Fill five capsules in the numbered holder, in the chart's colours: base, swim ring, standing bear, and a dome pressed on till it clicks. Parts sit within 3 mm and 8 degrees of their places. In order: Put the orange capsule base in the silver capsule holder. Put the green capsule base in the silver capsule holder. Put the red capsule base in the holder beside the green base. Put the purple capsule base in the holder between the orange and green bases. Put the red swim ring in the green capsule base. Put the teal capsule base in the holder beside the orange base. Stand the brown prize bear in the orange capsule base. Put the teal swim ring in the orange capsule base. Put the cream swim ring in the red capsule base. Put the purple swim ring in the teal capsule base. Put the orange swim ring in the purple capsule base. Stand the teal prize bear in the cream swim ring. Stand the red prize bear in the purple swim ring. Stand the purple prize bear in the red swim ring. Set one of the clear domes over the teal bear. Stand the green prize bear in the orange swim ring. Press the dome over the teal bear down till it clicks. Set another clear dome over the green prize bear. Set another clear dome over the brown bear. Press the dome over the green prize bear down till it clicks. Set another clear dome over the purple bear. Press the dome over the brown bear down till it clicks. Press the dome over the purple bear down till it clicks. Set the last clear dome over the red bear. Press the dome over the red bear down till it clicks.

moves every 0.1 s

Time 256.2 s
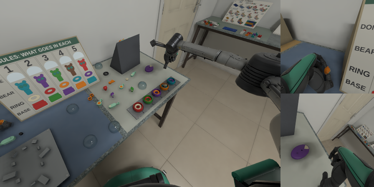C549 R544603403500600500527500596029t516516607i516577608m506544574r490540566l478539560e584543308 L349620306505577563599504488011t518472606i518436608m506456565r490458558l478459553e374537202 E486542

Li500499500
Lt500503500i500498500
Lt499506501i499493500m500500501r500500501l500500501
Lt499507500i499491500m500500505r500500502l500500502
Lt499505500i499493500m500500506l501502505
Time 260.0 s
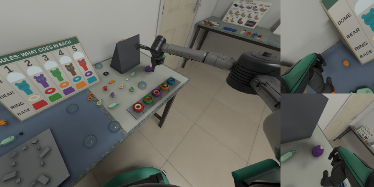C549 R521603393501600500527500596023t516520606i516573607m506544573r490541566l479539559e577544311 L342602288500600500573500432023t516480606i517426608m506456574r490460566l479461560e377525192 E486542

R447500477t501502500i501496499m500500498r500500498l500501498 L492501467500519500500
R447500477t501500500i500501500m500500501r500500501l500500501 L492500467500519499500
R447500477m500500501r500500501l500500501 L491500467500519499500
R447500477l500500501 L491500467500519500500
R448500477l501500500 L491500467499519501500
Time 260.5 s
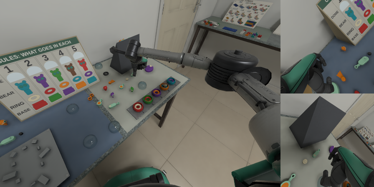C549 R494603381501600500527500596023t517521606i517574607m506544574r490540566l478539560e561545314 L337603271500600500547500412023t516480606i517426608m506456574r490460566l479461560e383517181 E486542

R448499477500500501500 L493500467499519500500
R448499477 L493501468500519500500
R448500477 L493501469500519499500
R447501477 L494502471500520499500
R449505477 L495502474500520500500
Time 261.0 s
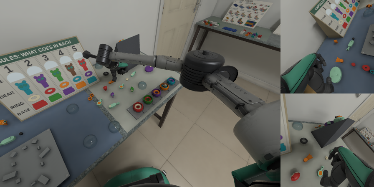C549 R470603371500600500527500596023t517521606i517574607m506544574r490540566l479539559e540546313 L334603256500600500520500402023t516480606i517426608m506456574r490460566l479461560e387524173 E486542

R452508479 L495503475500519500500
R462510483 L493506469500518500500
R474509488 L491509464500517500500
R487505494 L493509469500514500500
R496501498 L496507480499510500500
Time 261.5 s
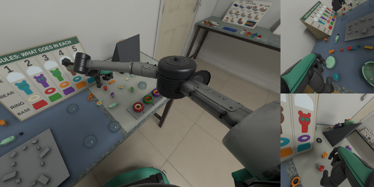C549 R451608362500600500527500596023t517521606i517574607m506544574r490540566l479539559e524547308 L330606240500600501486501401023t516480606i517426608m506456574r490460566l479461560e388530171 E486542

L499504491499506500500
R501500501 L500501497
hold
hold
R501506499 L501506501
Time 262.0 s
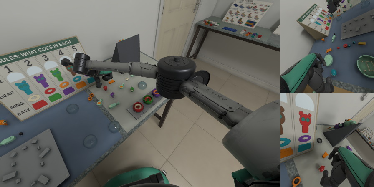C549 R450608362500600500527500596023t517521606i517574607m506544574r490540566l479539559e524547308 L330608237500600500481500402023t516480606i517426608m506456574r490460566l479461560e388531172 E486542

R502513498 L501513502
R502521498 L501521503
R501524498 L501524503
R500522499 L501522501
R500515500 L500516500
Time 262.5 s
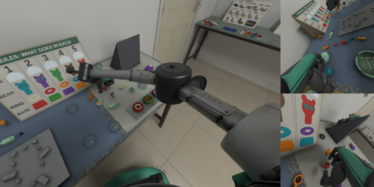C549 R451618361500600500527500596023t517521606i517574607m506544574r490540566l479539559e523552306 L330618238501600500481500402023t516480606i517426608m506456574r490460566l479461560e386533174 E486542

R500508500 L501509500
hold
hold
hold
Rt500502500i500498500 Lt501497500i500503500
Rt500505500i500495500 Lt501495500i500505500
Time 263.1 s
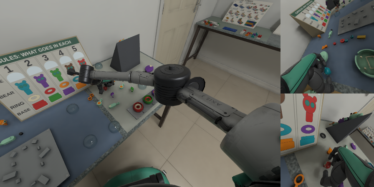C549 R451619361500600500527500596022t517521606i517573607m506544574r490540566l479539559e522552306 L330619238500600500481500402022t517479607i517428608m506456574r490460566l479461560e385534175 E486542

Li500505500
Ri500495500 Lt500497500i500505500
Ri500495500 Lt500498500i501505500
Rt500501500 Li501505500
Rt501502500i501495500 Lt500498500i500505500
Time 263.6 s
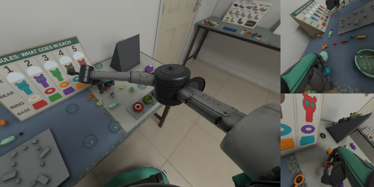C549 R451619361500600500527500596014t517526606i517566607m506544574r490540566l479539559e522552306 L330619238500600500481500402013t517474607i518436608m506456574r490460566l479461560e385534175 E486542

Rt501503500i501495500 Lt500497500i500505500
Rt501504500 Li500503500
Rt500502500 Lt500499499i500502499r500500499l500500499
Rt500501499m500500499r500500499 Lt501498498i501503498m500500497r500500497l501500497
Rt500502499i500497498m500500497r500500497l500500497
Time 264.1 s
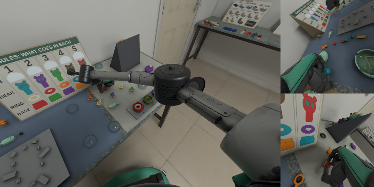C549 R451619361500600500527500596010t518528606i518563608m506544574r490540566l479539559e522552306 L330619238500600500481500402011t518473606i518437608m507456572r490460564l479461558e385534175 E486542

R501498500 L500498500t500496499i501505498m500500497r500500497
R501489499t500503499i500496498m500500497r500500497 L500489500m500500497r500500497l500500497
R501477500m500500497r500500497l500500498e506494504 L501478500
R505462501m500500497r500500497l500500498 L504463502m500500497r500500497
R514455502500499500500m500500497r500500497l500501498 L509454506m500500497r500499498l500499498
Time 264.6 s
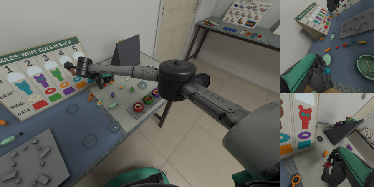C549 R452608361500600500527500596009t518530606i518563608m506544569r490540561l479540555e525550308 L331609239500600500481500402010t517471607i518437608m507456568r490460560l479461555e387532172 E486542

R530463506500495500500 L523461516500499500500
R546479510499491500500m500500497r500501498l500501498 L536476527500497500500
R557492512499490500500 L545489534500497500500m500499499r500499499l500499499
R559497512500490500500 L547495535500497500500
R559500512500490499500 L548499535500497500500
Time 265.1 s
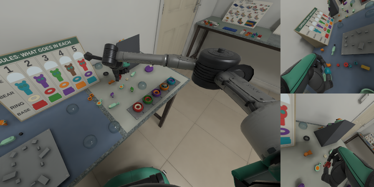C549 R477600366500600501512500599009t518530606i518563608m506544566r490541559l478541553e552544315 L350600253500600499486499401010t517471607i518437608m507455566r490459559l478459553e392524167 E486542

R559500512500490499500r500501499 L547500534500497500500
R559500512499490500500 L547500535501497500500
R559501511499490500500 L547500535501497499500
R559500511500490500500 L548500535501497499500e491490515
R559500512500490500500 L547500535500497500500e488492519
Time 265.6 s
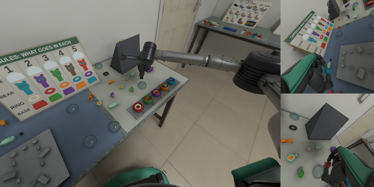C549 R506600372500600500495500600009t518530606i518563608m506544566r490542558l478541553e582542309 L374600271500600500491500400010t517471607i518437608m507455566r490458559l478459553e389517172 E486542

R559500512500490500500 L547499535500497500500
R559500512499490500500 L547499535500497500500
R559500512499490500500 L548500535501497500500
R558499512500490500500 L547500535501496500500
R558499512500490500500 L547500535501496499500
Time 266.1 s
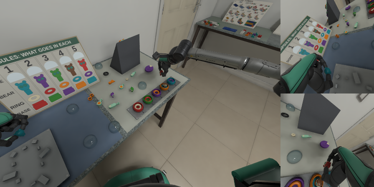C549 R536601378500600500477500597009t518530606i518563608m506544566r490542558l478541553e602540297 L399600288500600500496500400010t517471607i518437608m507455566r490458559l478459553e381520185 E486542

R555500511500491500500 L546500535500496499500
R545500509500492500500 L547500535500497500500
R532500506500494500500 L547499535500497500500
R517500503 L548500533501496500500
L548500532501496500500
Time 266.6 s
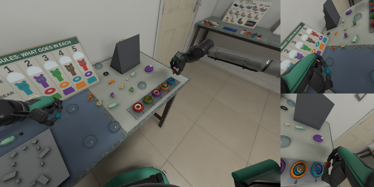C549 R553601382500600500467500594009t518530606i518563608m506544566r490542558l478541553e609539290 L423600306500600500502500400010t517471607i518437608m507455566r490458559l478459553e373538209 E486542

L550500529500497500500e505534560
L552499526500497500500e512530561
L555500522500497500500e518528560
R500499500 L557500519500497500500e524527558
L557500516500498500500e529524556
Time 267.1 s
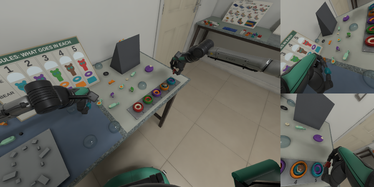C549 R553601382500600500467500595009t518530606i518563608m506544566r490542558l478541553e609539290 L450600318500600499507499400010t517471607i518437608m507455566r490458559l478459553e380554239 E486542

L557499515501498500500e534521553
L557500514501497500500e539518550
L557500514500497500500e543515547
Rt498502499m500501500 L557500514500497500500e547511543
L557502514500497500500e549509539
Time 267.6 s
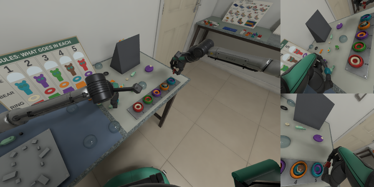C549 R553601382500600500467500595009t517530607i518563608m506544566r490542558l478541553e609539290 L479600325500600500512500401010t517471607i518437608m507455566r490458559l478459553e400562264 E486542

L556504514501497500500e551507533
L553508513500498500500e549507527
L542509510500498499500e540505518
L529509507
L514505503
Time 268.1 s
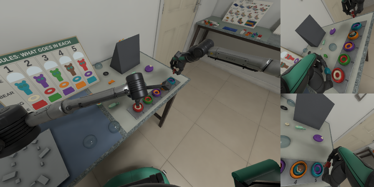C549 R553601382500600500467500595009t517530607i518563608m506545566r490542558l478541553e609539290 L500604330500600499516499401010t517471607i518437608m507455566r490458559l478459553e422565276 E486542

L505502501501500500500
hold
hold
L501509498
L501518496
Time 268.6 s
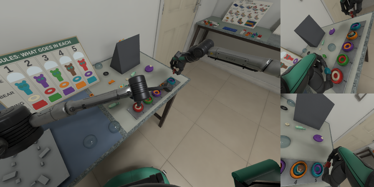C549 R553601382500600500467500595009t517530607i518563608m506545566r490542558l478541553e609539290 L501607330500600500516500401010t517471607i518437608m507455566r490458559l478459553e423566277 E486542

L501524496
L500523498
L500520499
L500514500
L500507500
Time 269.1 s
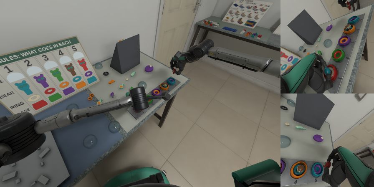C549 R553601382500600500467500595009t517530607i518563608m506545566r490542558l478541553e609539290 L501616329500600500516500401010t517471607i518437608m507455566r490458559l478459553e424570274 E486542

hold
hold
Lt500498499i501504499
Lt500499500i500501500
Lt500501500i500499500
Lt500502500
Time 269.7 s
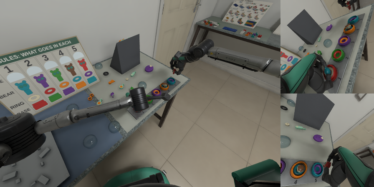C549 R553601382500600500467500595009t517530607i518563608m506545566r490542558l478541553e609539290 L501616329500600500516500401011t517472607i518436609m507455566r490458559l478459553e424570274 E486542

Lt500503500i500499500
Lt500503500i500498500
Lt499506501i499493499m500500501r500500501l500500501
Lt499504499m500501505r500500503
Lt499502499m500500506r500500504l501503503
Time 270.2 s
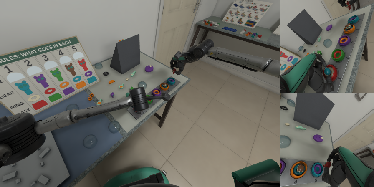C549 R553601382500600500467500595009t517530607i518563608m506545566r490542558l478541553e609539290 L501616329500600500516500401020t517478607i517429608m507456568r490459560l478459554e424570274 E486542

Lm500500506r500500504l501502503
L500498500t500499500m500500504l501501503
L500489500r500500502l500500502
L498478501r500500502l500500502e497490505
Rt501502498i501495499 L490469505500503500500m500500501l500500502e488485505
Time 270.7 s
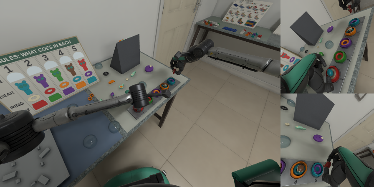C549 R553601382500600500467500595009t517530607i518563608m506545566r490542558l478541553e609539290 L500611330500600500516500401020t517477607i517429608m507456574r490459565l479461558e423569275 E486542

L480468510500507500500r500501501e479483501
L467477516500513500500r500501501l500500502e467484493
L458488521500517500500
L453497523500520500500
L453500524500521500500
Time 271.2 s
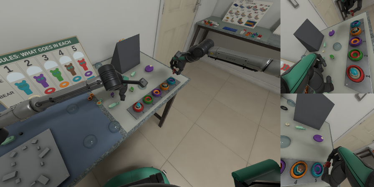C549 R553600382500600500467500595009t518530606i518563609m506545566r490542558l478541553e609539290 L482603339499600500489500401020t517477607i517429608m507456574r490460566l478461560e408561271 E486542

L454504524500519499500
L456508523500517499500
L463509519500513500500
L473509513500510500500
L486505507
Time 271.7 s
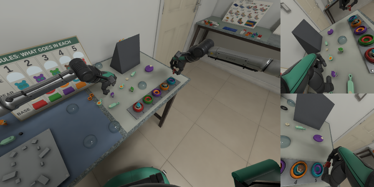C549 R553600382500600500467500595009t518530606i518563609m506545566r490542558l478541553e609539290 L464607349500600500465500406020t517477607i517429608m507456574r490460566l478461560e397558263 E486542

hold
hold
hold
hold
R500507500 L502507499t500503500i500498500
R500515500 L503513498e501502500
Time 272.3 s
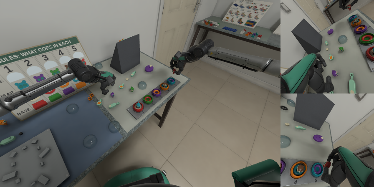C549 R553601382500600500467500595009t518530606i518563609m506545566r490542558l478541553e609539290 L464608349500600500465500406020t517477607i517428608m507456574r490460566l478461560e397559263 E486542

R500526499 L503521498
R500531500 L502523499
R500529499 L502523499
R500520500 L501517499
R500513500 L500509499
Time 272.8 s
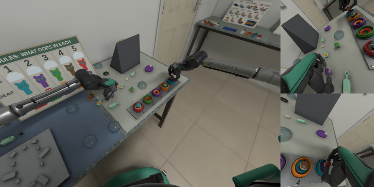C549 R553614382500600499467500595009t518530606i518563609m506545566r490542558l478541553e607543291 L465618348500600500465500406024t517480607i517427608m507456574r490460566l478461560e398562262 E486542

R500510499
R500506499
hold
Rt499501499i501495498
R500501500
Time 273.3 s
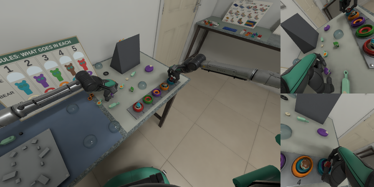C549 R553617382500600500467500595009t518530606i518563608m506545566r490542558l478541553e607544292 L465619348500600500465500406024t517480607i517427608m507456574r490460566l478461560e398563262 E486542

hold
hold
hold
hold
R501499500
hold
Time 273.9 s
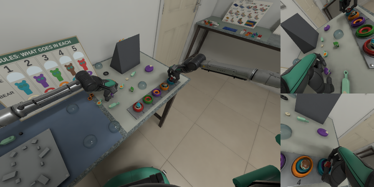C549 R554617382500600500467500595009t517529606i518563608m506545566r490542558l478541553e607544291 L465619348500600500465500406024t517480607i517427608m507456574r490460566l478461560e398563262 E486542

R501498499
hold
R500500499
R500502500
hold
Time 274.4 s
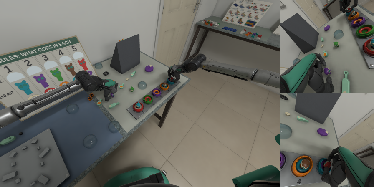C549 R554617382500600500467500595009t517529606i518563608m506545566r490542558l478541553e607544291 L465619348500600500465500406024t517480607i517427608m507456574r490460566l478461560e398563262 E486542

hold
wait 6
Ri500496498 Lt500497500i500502500
Rt500501500i500498500 Lt500495500i500505500
Rt500499500i500501500
Lt500496500i500505500
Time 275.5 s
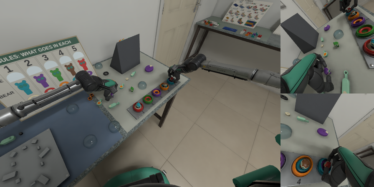C549 R554617382500600500467500595010t517529606i518564608m506545566r490542558l478541553e607544291 L465619348500600500465500406017t517476607i517431608m507456574r490460566l478461560e398563262 E486542

Rt500497500i500502500 Li501505500
Rt500497500i500502500 Li501505500
Rt499494502i499506500m500500501r500500501l500500501 Lt501498500i501505500
Rt499495500i499508499m500499504r500500503l500500502 Lt501497500i501505500
Rt500497500i499507499m500500505r500500504l500500503 Lt501498500i499500500
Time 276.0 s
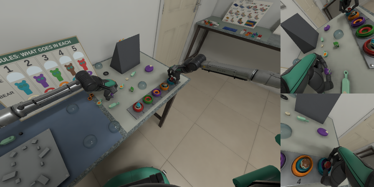C549 R554617382500600500467500595020t517523607i517571608m506544568r490542560l478541554e607544291 L465619348500600500465500406011t517473607i518437608m507456574r490460566l478461560e398563262 E486542

Ri499503499m500500506r500500504l500500503 Lt500499499i500502499m500500499l501500499
R500499500m500500505r499500503 L500499500t500498498i500503498m500500497r500500497l501500497
R500493500i500499500l500500502 L500491500
R499485499r500500502 L501479500t500497499i501505499m500500497r500500497
R495473496501499500500 L504464500m500500497r500500497l500500497
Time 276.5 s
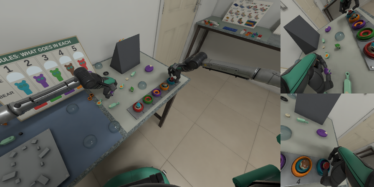C549 R553613381500600500467500594020t517522607i517572607m506544574r490542564l478541558e608543291 L465614348500600500465500406010t518472606i518437608m507456571r490460563l479461557e398561262 E486542

R489466491r500499501 L510454499i501505498m500500497
R481471484500496500500r500499501l501499501 L523460498500495500500m500500497r500500497e508486514
R473483478499494500500 L537475495500488500500m500500497r500499498l500499498e520493521
R475494480499494500500r500499501 L548490495500483501500e531501525
R481499485500496500500l500499501 L555497495500482500500e541506527
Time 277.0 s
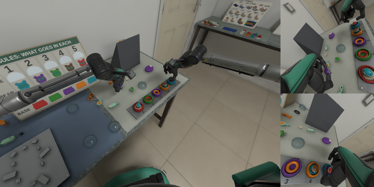C549 R543603373500600500460500592020t517523607i517571607m506544574r490540566l479540559e610540289 L481600347500600500482500402010t518471607i518437608m507456566r490459559l479460553e405557270 E486542

R490500492500497500500 L557500495500482500500t499498499m500500499r499499499l500499499e547506526
L555501494500482500500e551505524
L553505494500483500500e553505520
R500499500 L550508495500485500500e552504515
L541510495500489500500
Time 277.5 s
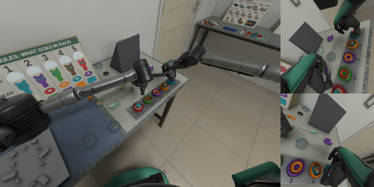C549 R541603372500600500459500591020t517523607i517571607m506544574r490540566l478539559e610540289 L508602344500600500510500401010t517471607i518437608m507456566r490458559l478459553e430560281 E486542

L530509496500492500500
L516506498500495500500
hold
hold
hold
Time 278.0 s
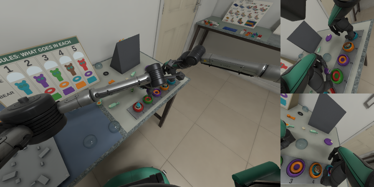C549 R541603372500600500459500591020t517523607i517571607m506544574r490540566l478539559e610540289 L514604343500600500517500401010t517471607i518437608m507456566r490458559l478459553e439561283 E486542

L501509498
L502518496
L502524496
L500523498
L500520499
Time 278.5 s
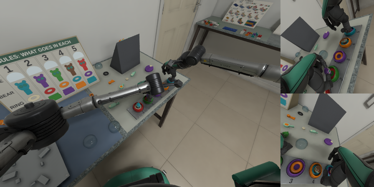C549 R541603372500600500459500591020t517523607i517571607m506544574r490540566l478539559e610540289 L514614342500600500516500401010t517471607i518437608m507456566r490458559l478459553e440565281 E486542

L500514500
L500507500
hold
hold
hold
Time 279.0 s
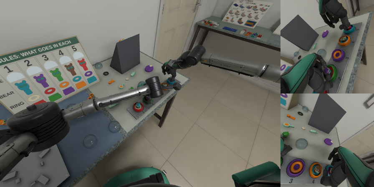C549 R541603372500600500459500591020t517523607i517571607m506544574r490540566l478539559e610540289 L514616342500600500516500401010t517471607i518437608m507456566r490458559l478459553e440566280 E486542

hold
hold
hold
hold
hold
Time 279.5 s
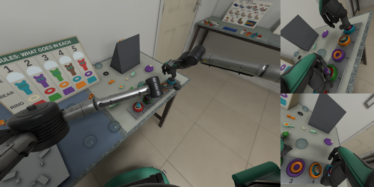C549 R541603372500600500459500591020t517523607i517571607m506544574r490540566l478539559e610540289 L514616342500600500516500401010t517471607i518437608m507456566r490458559l478459553e440566280 E486542

hold
hold
Rt499498500i499502501 Lt499499499i501504498
Li500501500
Ri500502500 Lt500501500i500499500
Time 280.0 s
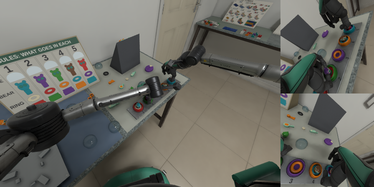C549 R541603372500600500459500591022t516521607i516573608m506544574r490540566l478539559e610540289 L514616342500600500516500401010t517471607i518436608m507456566r490458559l478459553e440566280 E486542

Lt500502500
Lt500503500i500498499
Lt500503500i500498500
Lt500506500i499493500m500500501r500500501l500500501
Lt500503500m500501505r500500503l501502503
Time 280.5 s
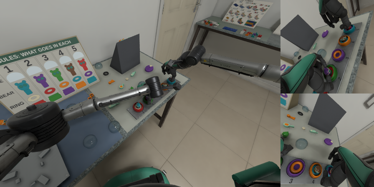C549 R541603372500600500459500591023t516521607i517574608m506544574r490540566l478539559e610540289 L514616342500600500516500401018t517477607i517431608m507456566r490458559l478459553e440566280 E486542

Li499496500m500500506r500500504
Lm500500506l501502503
L500498499m500500504r500500502l500500502
L500490499r500500502l500500502
L499480500r500500502e497490504
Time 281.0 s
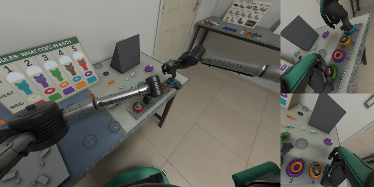C549 R541603372500600500459500591023t516521607i517574608m506544574r490540566l478539559e610540289 L514614342500600500516500401020t517477607i517429608m507457574r490459564l479461557e440566280 E486542

L493466499l500500502e491485506
R498500499 L484459497r500501501e483484505
R491500498 L468467495r500501501
R481499496 L454482492
R466499493 L445494491r500501501
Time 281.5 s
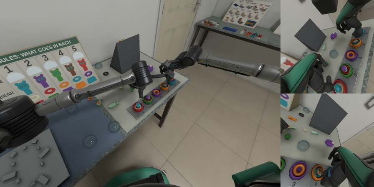C549 R536603371500600500459500591023t516521607i517574608m506544574r490540566l478539559e608541290 L500600340500600500516500401019t517477607i517429608m507457574r490459565l478461559e427561280 E486542

R454500490e482502519 L443498490e450499480
R448500489e477502522 L443500491r500500501e451497477
R447499489 L444500491e453496474
R446500488 L444501490e456496471
R446501488 L444500490e458494468
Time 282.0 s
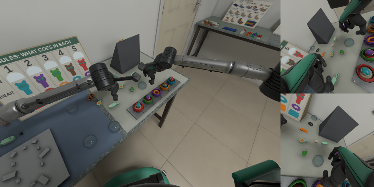C549 R510604365500600500459500591023t516521607i517574608m506544574r490540566l478539559e597543301 L471600335500600500516500401019t517477607i517429608m507457574r490460566l478461559e403560268 E486542

R448504488 L444499490e461492465
R452508489 L444499490500500501500e464491463
R462509492 L444499490e467489461
R474509494 L444500491e470488460
R487505497 L444500491e473486459
